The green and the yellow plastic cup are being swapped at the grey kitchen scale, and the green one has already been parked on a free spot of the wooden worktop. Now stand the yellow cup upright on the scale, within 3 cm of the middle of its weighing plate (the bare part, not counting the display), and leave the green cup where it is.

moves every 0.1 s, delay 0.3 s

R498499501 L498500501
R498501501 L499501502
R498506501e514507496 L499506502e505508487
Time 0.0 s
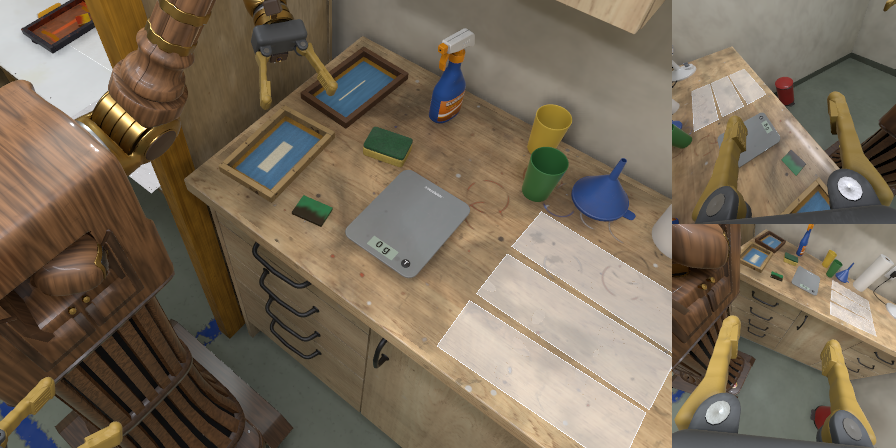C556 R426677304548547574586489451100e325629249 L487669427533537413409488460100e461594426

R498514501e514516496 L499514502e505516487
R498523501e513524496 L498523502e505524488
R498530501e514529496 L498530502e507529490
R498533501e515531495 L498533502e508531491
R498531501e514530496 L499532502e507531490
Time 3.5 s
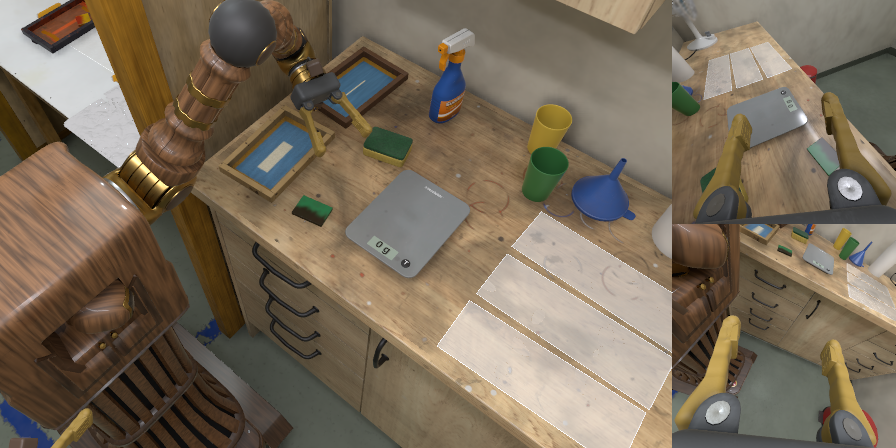C556 R426711304548547574586489451100e326663249 L508701433551538423420489441088e465630423

L556496519501474498500e514509471
L555496519502474498500e514510469
L554496519502474498500e515511468
L553497519502474498500e516513467
L552498519502474498500e517515467
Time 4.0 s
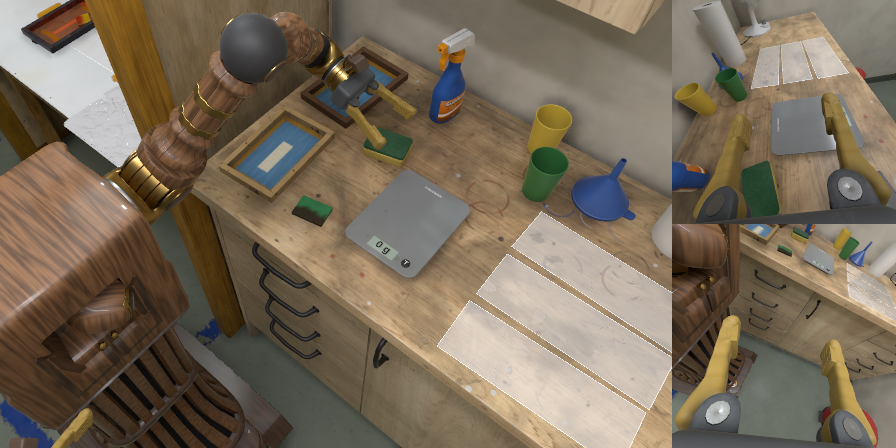C556 R426711304548547574586489451100e326663249 L532700440574539445444492418088e469632417

L552499519502474498500e518518467
L552499519502474498500e520522467
L553499519502474498500e522525468
L554500520502475498500e524529470
L556501520502475498500e526533473
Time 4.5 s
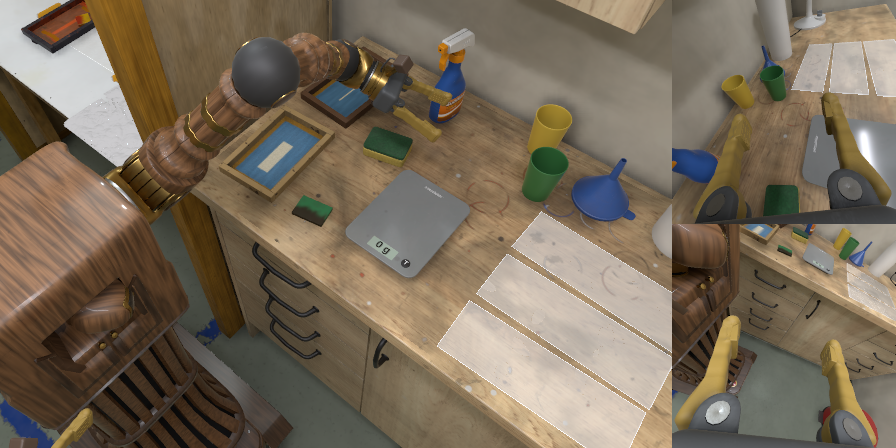C556 R426711304548547574586489451100e326663249 L554699447589538474474495404088e473636409

L558503521502475498500e529539477
L560506522501474498500
L560509522501475498500
L557513522501477498500
L548516519501482498500
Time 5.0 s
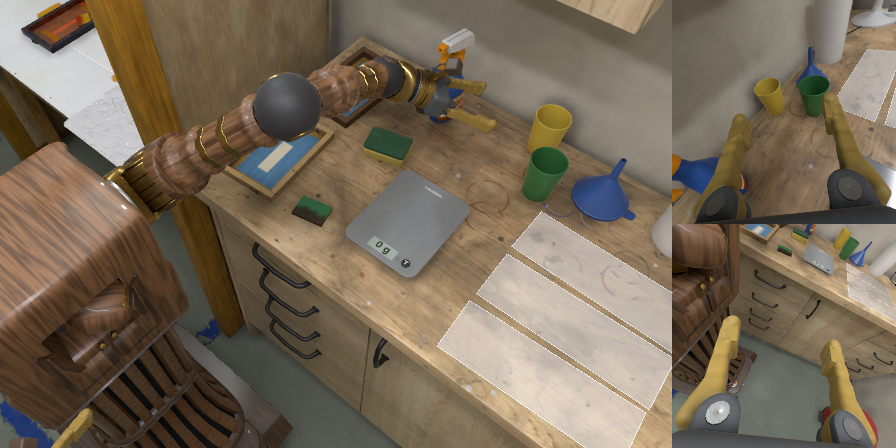C556 R426711304548547574586489451100e326663249 L576700454593537506507498400088e481645401

L536517516501486498500
L522512511501491499500
hold
hold
hold
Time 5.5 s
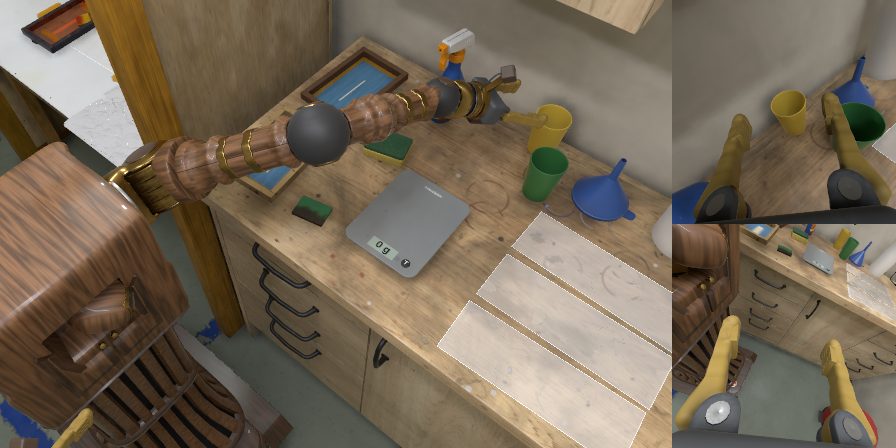C556 R426711304548547574586489451100e325663249 L598705462588535532534499406088e492659403

hold
hold
hold
hold
L497501500
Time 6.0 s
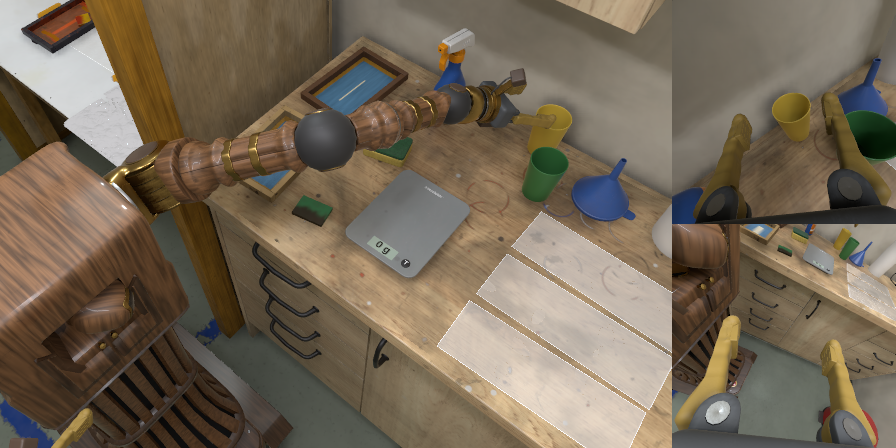C556 R426711304548547574586489451100e326663249 L601707463587534536538500408088e493662403

hold
hold
hold
hold
L504510502
L512520504
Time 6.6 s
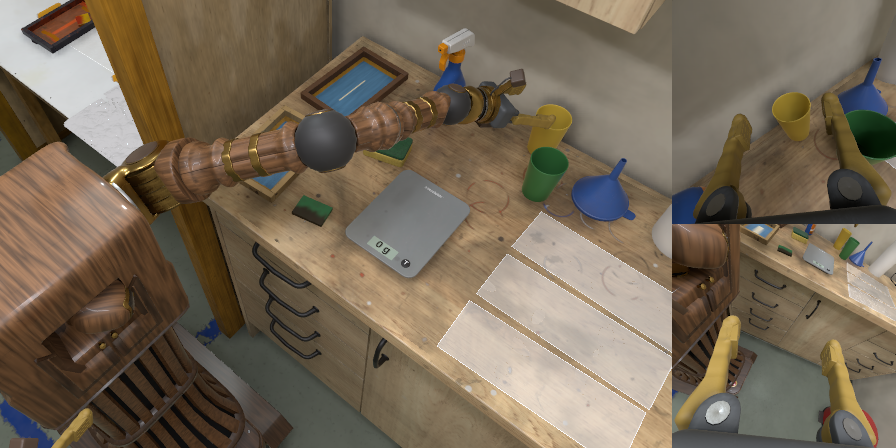C556 R426711304548547574586489451100e326663249 L601707463587534536538500408088e493663403

L520532507
L524538508
L525541510500500501500
L523540510
L520534509
L514525509
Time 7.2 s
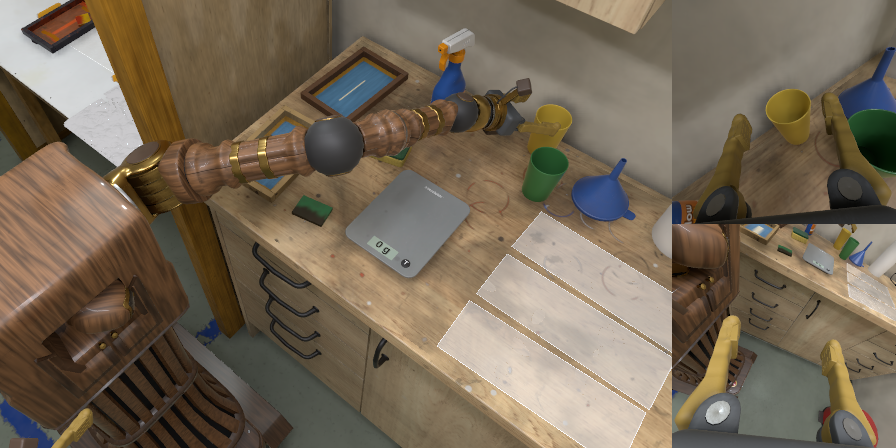C556 R426711304548547574586489451100e326663249 L607715465587535536538500408088e497671407

L506513507
hold
hold
R498499500 L494500499500500500460
L494500498500501500460
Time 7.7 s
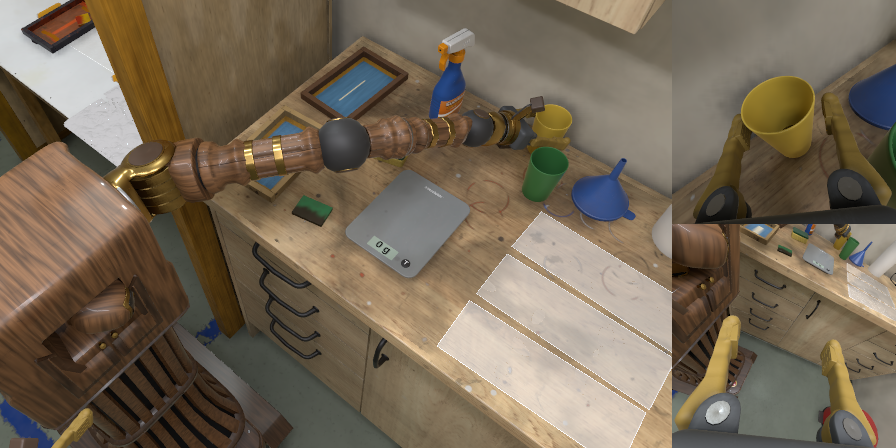C556 R426711304548547574586489451100e326663249 L616728468586536536538500408088e500685421

L493500498500501500460
L492500498500500500460
L492500497500500500490
L493500497500500500490
L493500498500500500490
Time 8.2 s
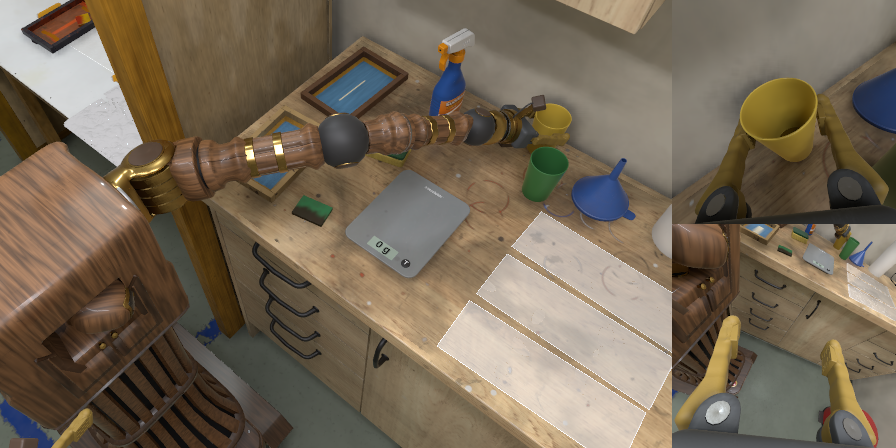C556 R426711304548547574586489451100e326663249 L617728469586535536538500408070e500686424

hold
hold
hold
hold
hold
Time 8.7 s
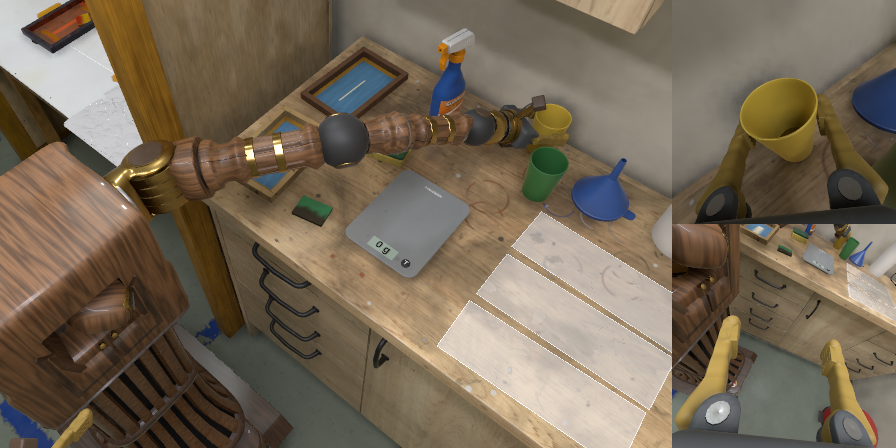C556 R426711304548547574586489451100e326663249 L617728469586536536538500408069e500686424

hold
hold
L492500498
hold
hold
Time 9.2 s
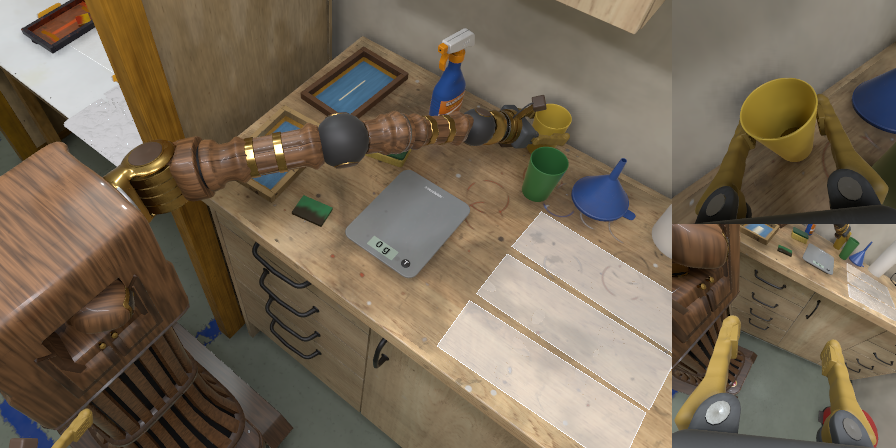C556 R426711304548547574586489451100e326663249 L617728469586535536538500408069e500686424

hold
hold
L490488498
L487476496500501500500
L479467492500503499500
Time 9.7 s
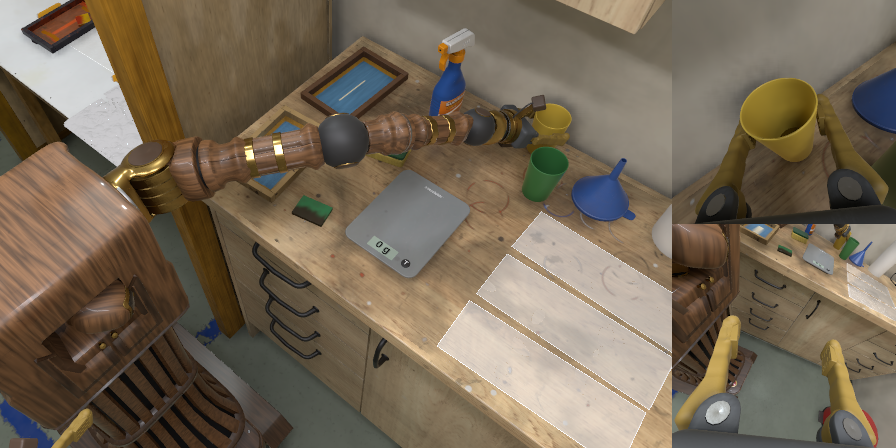C556 R426711304548547574586489451100e326663249 L617728469586535536538500408069e500685423

L469463489500505499500
L460464484501509499500
L450468480501512499500
L443474475500516500500
L439481471500518500500e479459471
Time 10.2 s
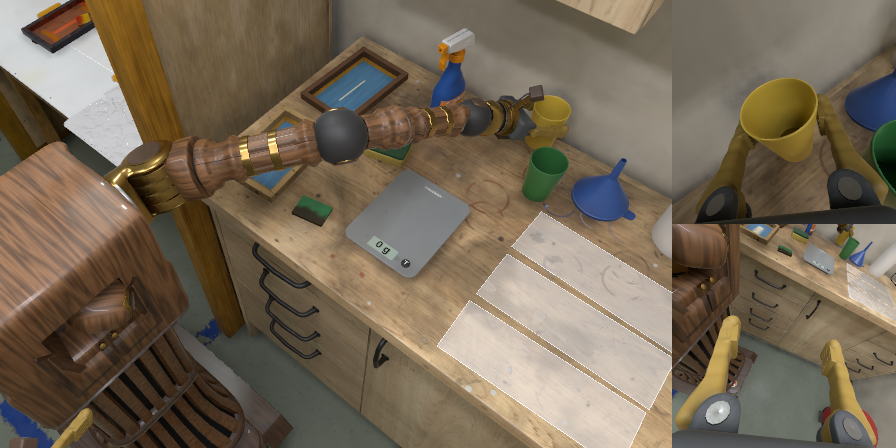C556 R426711304548547574586489451100e326663249 L613719467588535533536500407069e499676417

L438487467500521500500e478462478
L438491464500523500500e479467483
L438495461500524500500e480473486
L439498460500525501500e482477488
L439501459500525501500e484481490
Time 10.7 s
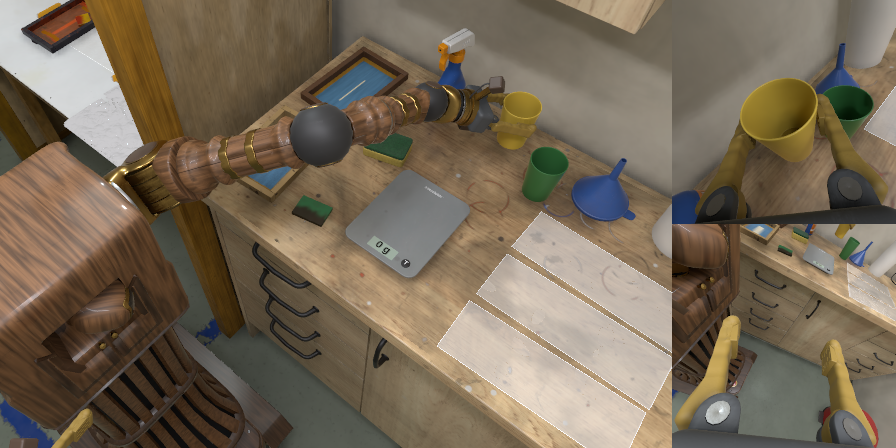C556 R426711304548547574586490451100e326663249 L592709457593534515516501401069e491658403

L440503458500525501500e486484491
L440505457500524500500e487487490
L441507456500523500500e489491489
L443510456500521501500e491494486
L446514457500518501500e493497485
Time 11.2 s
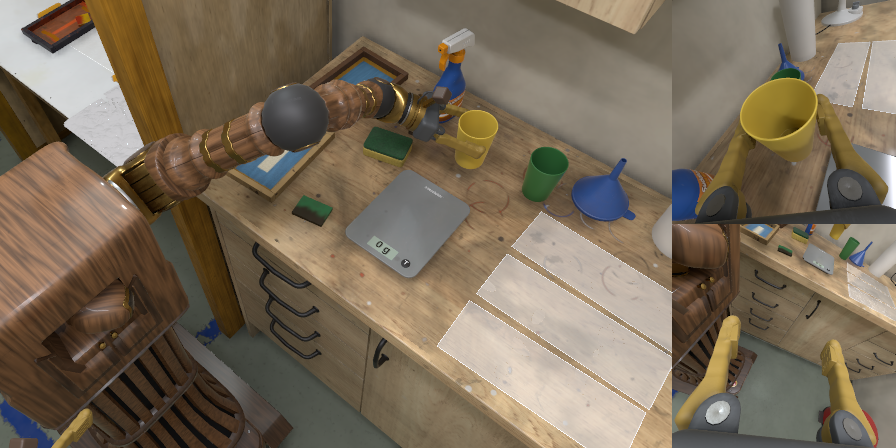C556 R426710304548547574586489451100e326663249 L569708442593534486485501401069e482646399

L454517461500514501500e497502483
L465520468e501506483
L477518477500506500500e504509485
hold
hold
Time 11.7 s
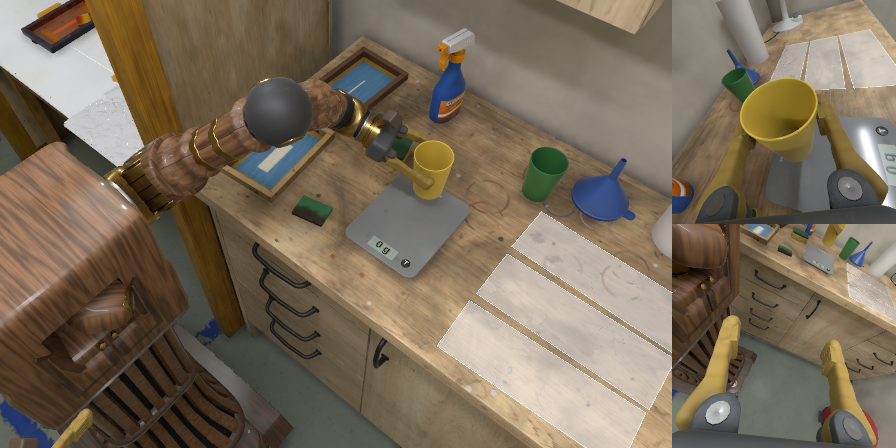C556 R426711304548547574586489451100e326663249 L547712425586534463460502408069e477641397

hold
hold
hold
hold
hold
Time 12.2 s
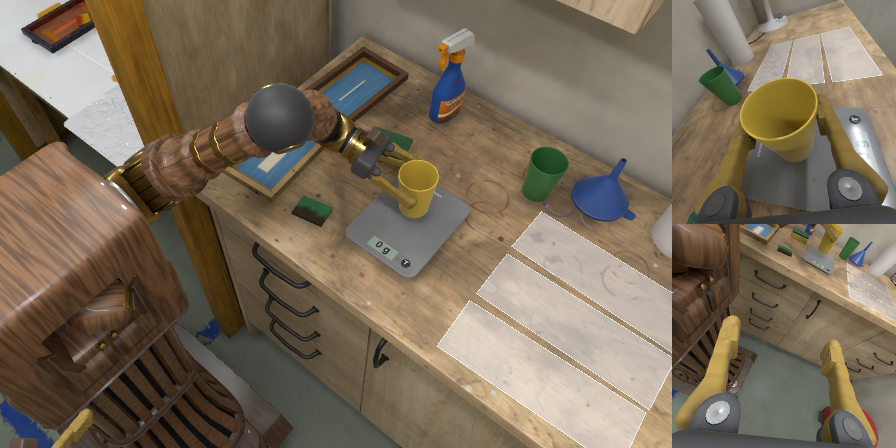C556 R426711304548547574586489451100e326663249 L542717419584534459456502410069e478642395

L499499502
L500499503
hold
hold
hold
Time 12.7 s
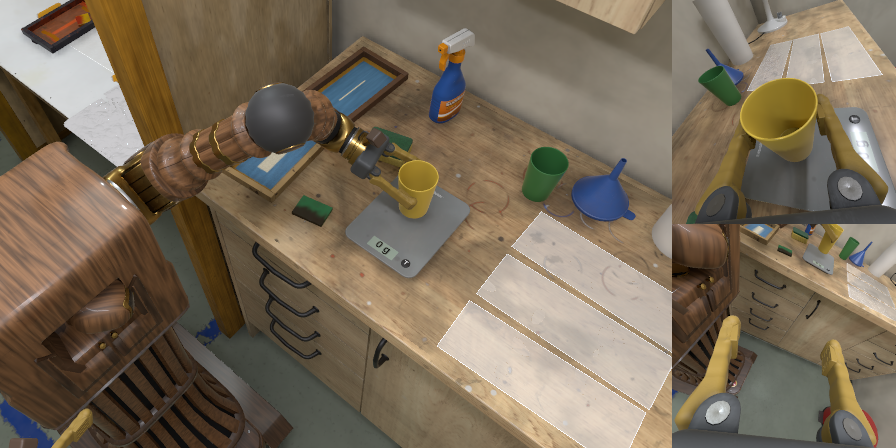C556 R426711304548547574586489451100e326663249 L542717418584534459456502410069e478643395

hold
L499505501499500501500
L500510501
L500514501
L500514501500499501500
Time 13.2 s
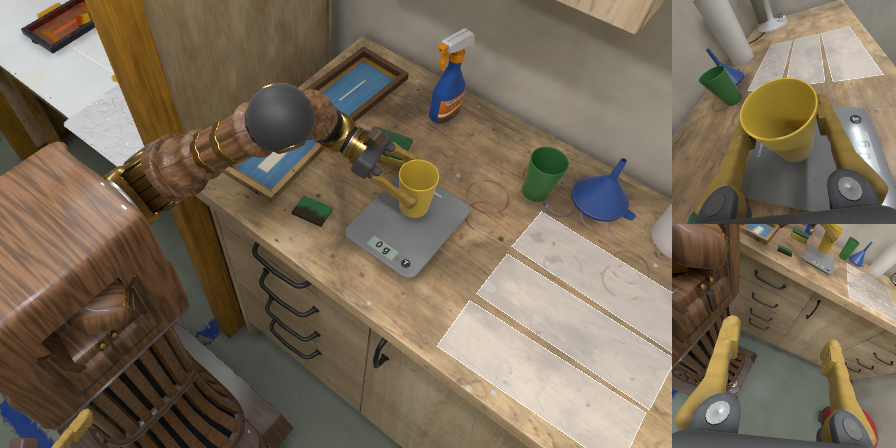C556 R426711304548547574586489451100e326663249 L542717419584534459456502410069e478643395

L499512501
L498510501500499501500
hold
L499503501
hold
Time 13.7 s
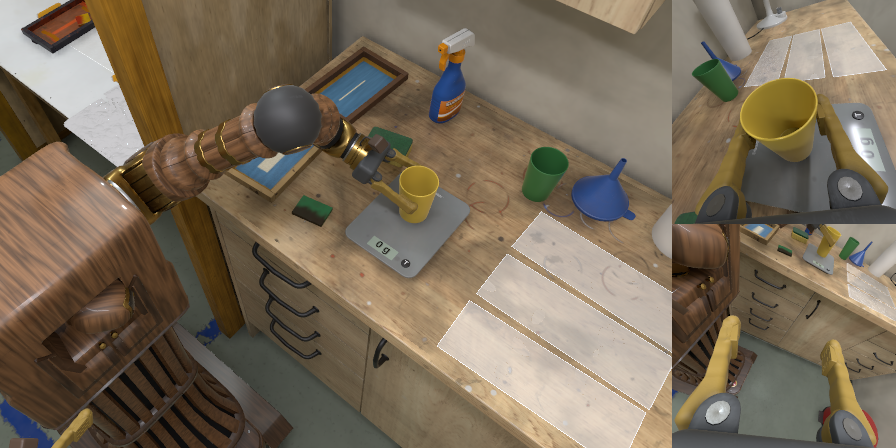C556 R426711304548547574586489451100e326663249 L542722419584535459456500410069e481645397

hold
L499500502500501500530
hold
L499500502
L499500502500500500500
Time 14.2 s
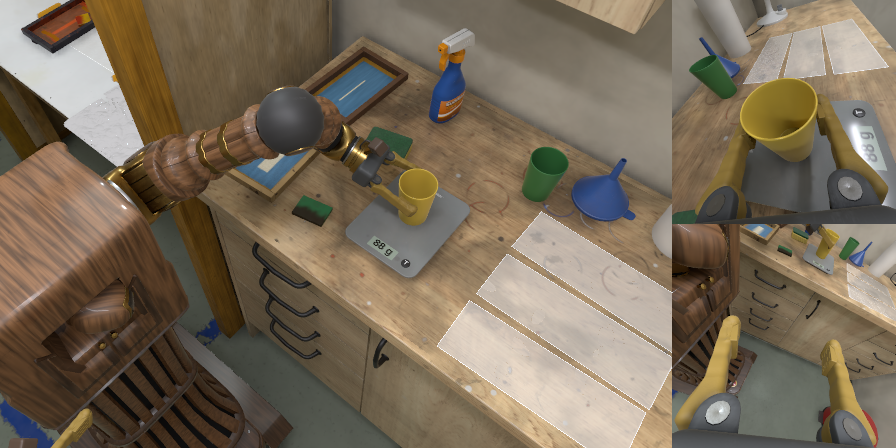C556 R426711304548547574586489451100e326663249 L542723419584535459457500410069e481646397

hold
L499499501
L495493503501500502500e496500485
L488482506503500506500e486491479
L480470510505500511500e474481472
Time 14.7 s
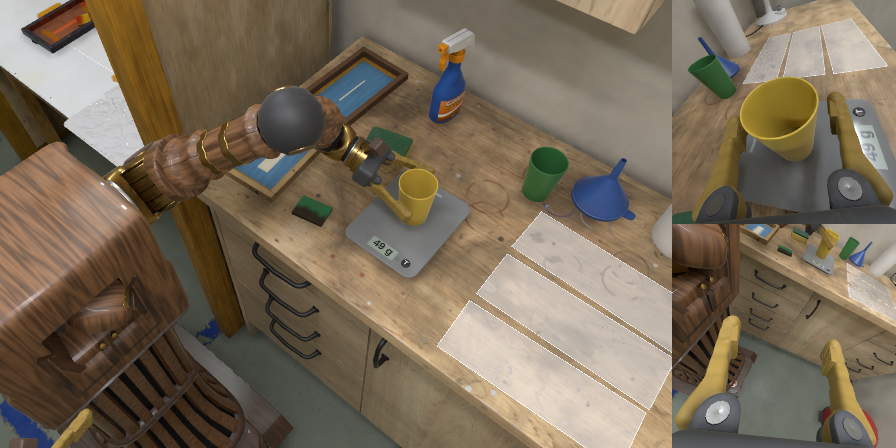C556 R426711304548547574586489451100e326663249 L542724419584535459456500410099e482646398

L473459514508500516500e463475466
L469453517510500519500e457476463
L467451518511500522500e457481462
L467451518511499521500e462487465
L469454517510499519500e469492470
